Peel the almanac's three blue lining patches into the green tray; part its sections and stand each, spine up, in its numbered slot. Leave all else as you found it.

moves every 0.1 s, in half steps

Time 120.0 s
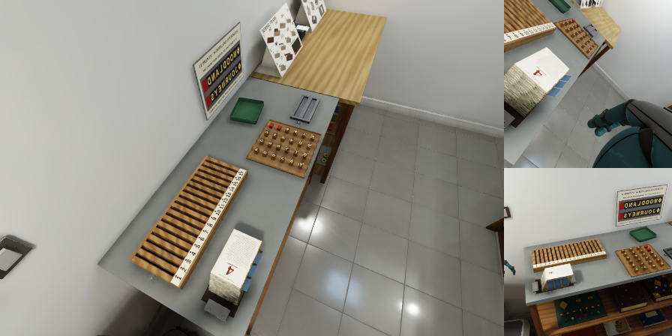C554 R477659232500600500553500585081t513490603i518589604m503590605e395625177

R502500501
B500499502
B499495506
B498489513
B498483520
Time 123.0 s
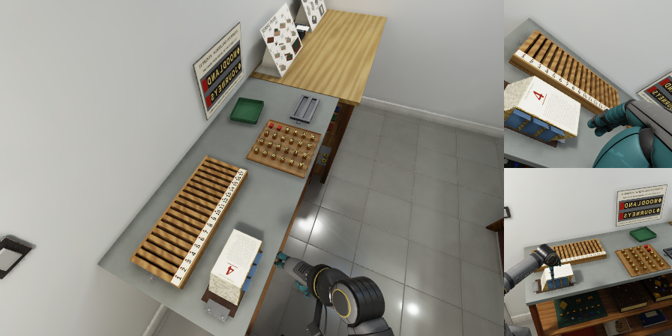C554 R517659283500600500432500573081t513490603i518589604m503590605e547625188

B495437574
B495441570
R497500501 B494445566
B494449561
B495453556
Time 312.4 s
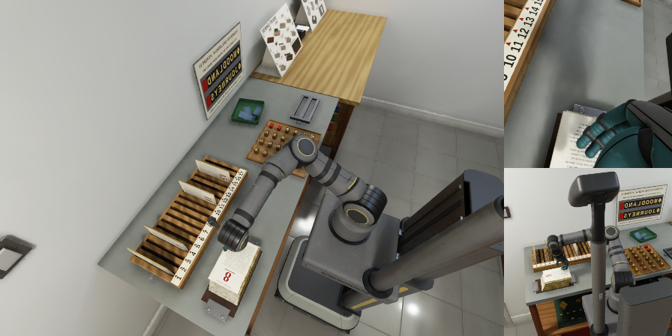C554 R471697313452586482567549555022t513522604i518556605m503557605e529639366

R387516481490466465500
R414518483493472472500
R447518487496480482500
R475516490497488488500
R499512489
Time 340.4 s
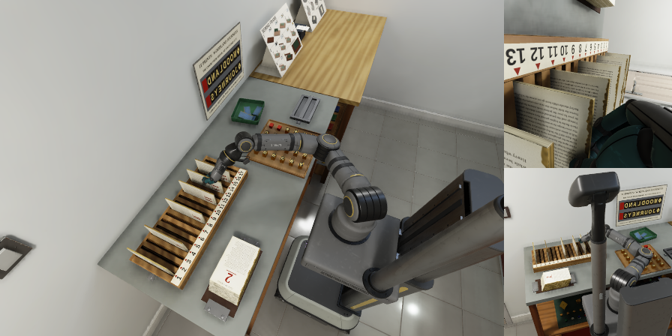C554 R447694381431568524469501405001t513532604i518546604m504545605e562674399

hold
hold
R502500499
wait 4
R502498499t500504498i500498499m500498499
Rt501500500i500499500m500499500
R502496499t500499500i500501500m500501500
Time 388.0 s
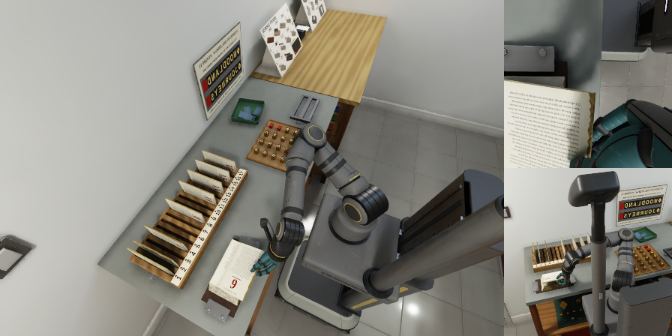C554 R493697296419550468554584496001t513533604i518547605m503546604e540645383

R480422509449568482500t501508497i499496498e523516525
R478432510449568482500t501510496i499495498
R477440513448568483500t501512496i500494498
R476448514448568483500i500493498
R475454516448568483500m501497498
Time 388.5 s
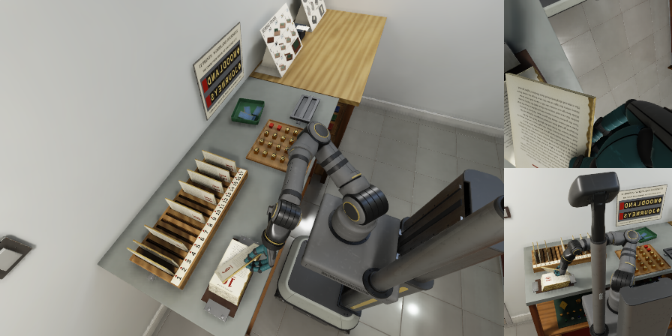C554 R489684299416553490548566443000t513533604i518547605m503545605e544647388

R474460519449568482500t500512495i499492497
R473464522449568482500e524504518
R474468524449568482500e521508517
R471472527448568483500
R467474529448568483500
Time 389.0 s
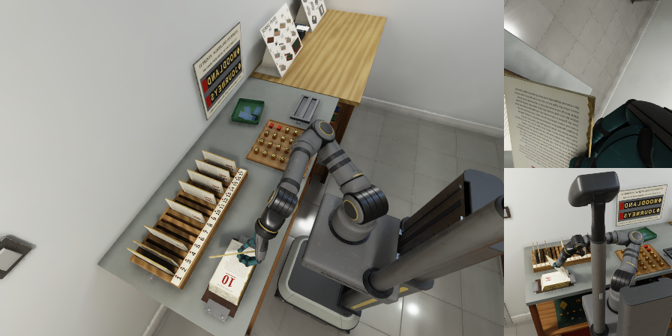C554 R483678304423563508519535408000t513533604i517547605m504545604e549648391

R461478534448568483500
R452480538449568482500
R432486548452564483500
R408488557458556487500
R387496565468542489500e478520495
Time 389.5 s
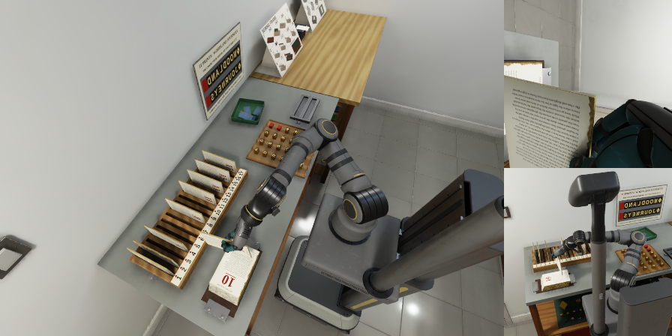C554 R471675313436575516478503402000t513533604i517547605m504546604e552648392

R373500569479528492500e464526488
R368506567488516497500e452534483
R367510565e444536476
R366514563498504501500
R368518562
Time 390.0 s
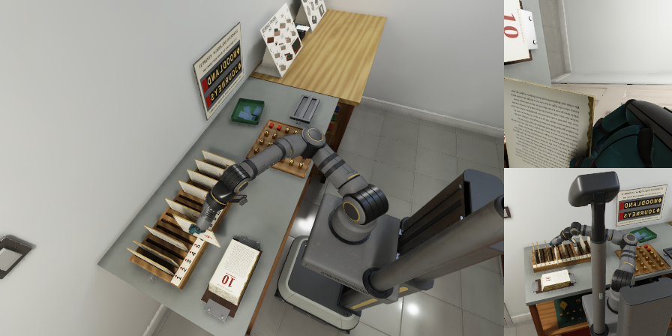C554 R445677326440579517468496405000t513533604i517547605m504546604e543654389

R377518558
R393516551
R415512540
R439508529
R460504519
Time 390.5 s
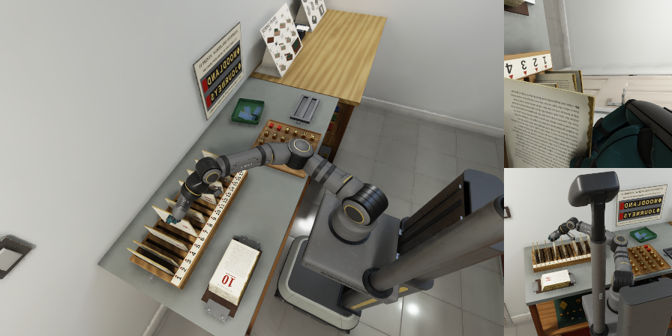C554 R426680335440579517468496405000t513533604i517547605m504546604e532659381

hold
hold
hold
hold
hold
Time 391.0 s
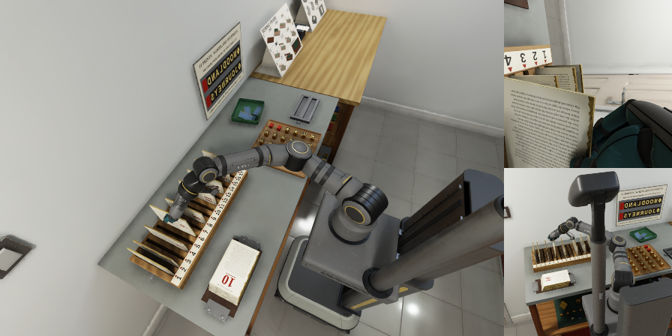C554 R424680335440578517468496405000t513533604i517547605m504546604e530659379

hold
hold
R503498501
hold
Rt499512496
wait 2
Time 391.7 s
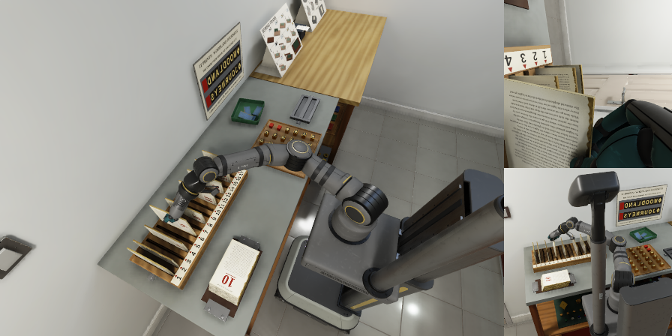C554 R425680335440578517468496405000t512533604i517547605m504546604e530659379

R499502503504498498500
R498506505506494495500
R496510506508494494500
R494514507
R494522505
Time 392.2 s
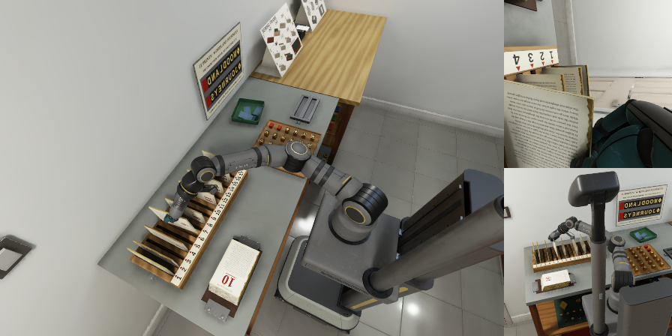C554 R424681336442579518471501404000t512533604i517547605m504546605e529659378

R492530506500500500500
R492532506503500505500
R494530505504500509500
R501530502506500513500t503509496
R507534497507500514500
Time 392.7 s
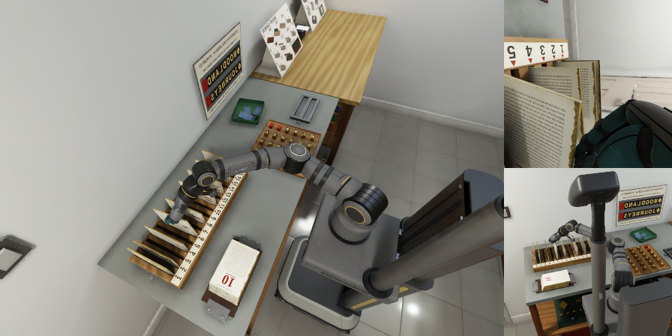C554 R422687337439576520471501404000t510538603i517544604m504545604e529662378

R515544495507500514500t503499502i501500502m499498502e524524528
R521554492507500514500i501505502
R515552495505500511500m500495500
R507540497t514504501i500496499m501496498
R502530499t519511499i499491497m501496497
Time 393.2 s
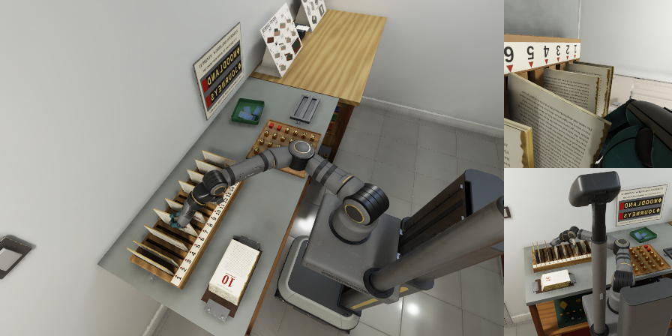C554 R425691336430568523471502404000t492536600i518547605m503542605e534664383

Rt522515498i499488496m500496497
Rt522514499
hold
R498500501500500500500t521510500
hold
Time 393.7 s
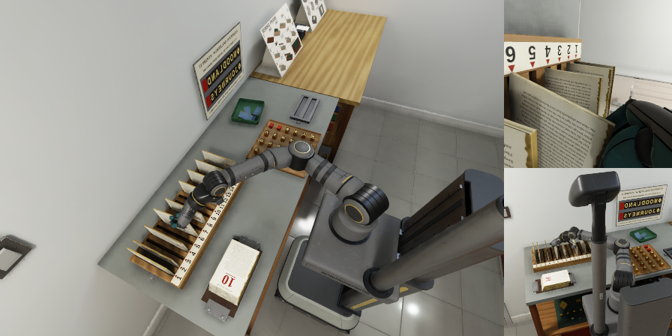C554 R425691336430568523471502404000t493542599i517541604m503540603e534665383

hold
hold
hold
R499502498t516509499
R498498496t515505501i500498499m500501500
R498488496t516492504i500507501m500509501
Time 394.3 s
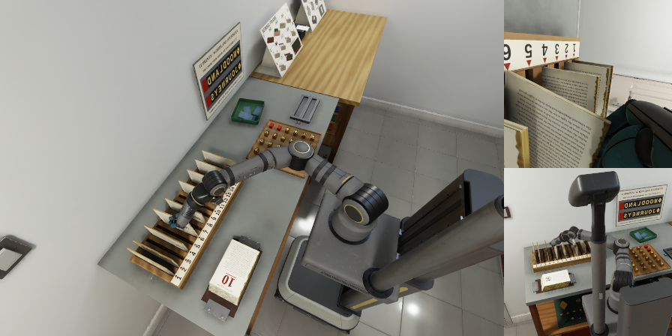C554 R425691335430568523471502404000t497542600i517541604m503542604e534664383

R501476497t514482504i500515501m500512501
R504466503t512478504i500517501m500515501
R506460508t511479503m500511501
R507466514t511480502
R505476511t508489501m500503500
